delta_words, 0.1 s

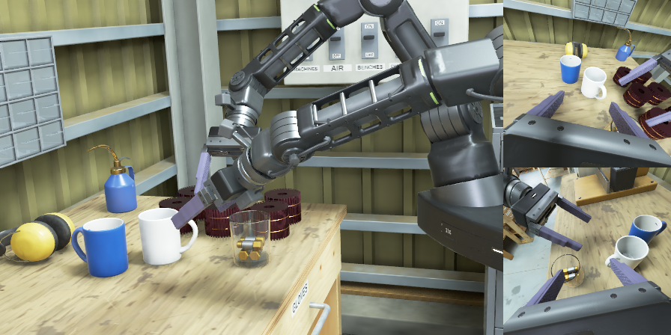R -72 339 1212, -21 71 -67, -96 -1 28, 101. L -111 341 1096, -62 59 51, 64 0 77, 101. Camera 467, -1 23 97, 100 6 0

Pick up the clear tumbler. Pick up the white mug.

R left 23 up 5 tipnear 1 cw 9 tipleft 1 L right 24 up 3 away 5 cw 6
